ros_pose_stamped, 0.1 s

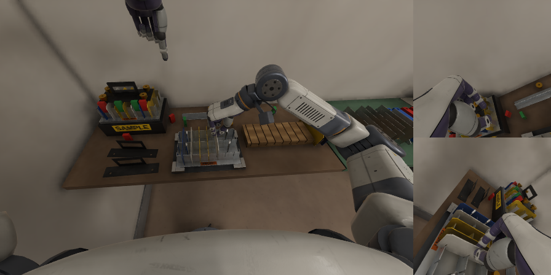R 434 -58 112, 3 10 -99, 12 99 10, 0, tips 15 39 124, 17 51 126, 6 45 63, -10 42 56, -22 42 51. L 544 82 329, 0 -1 -100, -99 -17 0, 4, tips 15 -33 125, 15 -61 125, 6 -44 74, -10 -40 66, -21 -39 60. Base. Head -4 52. Camera 126 -5 477, 62 -4 -78, -7 -100 0
right_pose: {position: {x: 0.4339, y: -0.0576, z: 0.1116}, orientation: {x: 0.061, y: 0.997, z: 0.050, w: 0.011}}
right_gripper: {position: 0.0000}
right_thumb: {thumb_x: 0.0153, thumb_y: 0.0393, thumb_z: 0.1240}
right_index: {index_x: 0.0169, index_y: 0.0512, index_z: 0.1255}
right_middle: {middle_x: 0.0061, middle_y: 0.0447, middle_z: 0.0626}
right_ring: {ring_x: -0.0099, ring_y: 0.0420, ring_z: 0.0561}
right_little: {little_x: -0.0218, little_y: 0.0421, little_z: 0.0506}
left_pose: {position: {x: 0.5439, y: 0.0821, z: 0.3288}, orientation: {x: 0.765, y: -0.644, z: 0.003, w: 0.001}}
left_gripper: {position: 0.0043}
left_thumb: {thumb_x: 0.0151, thumb_y: -0.0331, thumb_z: 0.1245}
left_index: {index_x: 0.0155, index_y: -0.0611, index_z: 0.1253}
left_middle: {middle_x: 0.0061, middle_y: -0.0436, middle_z: 0.0741}
left_ring: {ring_x: -0.0097, ring_y: -0.0402, ring_z: 0.0663}
left_little: {little_x: -0.0210, little_y: -0.0386, little_z: 0.0598}
base: {forward: 0.0000, left: 0.0000, turn_left: 0.000}
head: {pan: -0.065, tilt: 0.899}

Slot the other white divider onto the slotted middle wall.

right_pose: {position: {x: 0.4340, y: -0.0576, z: 0.1066}, orientation: {x: 0.061, y: 0.997, z: 0.049, w: 0.011}}
right_thumb: {thumb_x: 0.0167, thumb_y: 0.0494, thumb_z: 0.1208}
right_index: {index_x: 0.0186, index_y: 0.0397, index_z: 0.1217}
right_middle: {middle_x: 0.0061, middle_y: 0.0447, middle_z: 0.0625}
right_ring: {ring_x: -0.0104, ring_y: 0.0415, ring_z: 0.0568}
right_little: {little_x: -0.0215, little_y: 0.0421, little_z: 0.0505}
left_pose: {position: {x: 0.5438, y: 0.0820, z: 0.3286}, orientation: {x: 0.765, y: -0.644, z: 0.003, w: 0.001}}
left_gripper: {position: 0.0042}
left_thumb: {thumb_x: 0.0151, thumb_y: -0.0328, thumb_z: 0.1247}
left_index: {index_x: 0.0151, index_y: -0.0612, index_z: 0.1255}
left_middle: {middle_x: 0.0060, middle_y: -0.0435, middle_z: 0.0738}
left_ring: {ring_x: -0.0098, ring_y: -0.0402, ring_z: 0.0655}
left_little: {little_x: -0.0207, little_y: -0.0386, little_z: 0.0600}
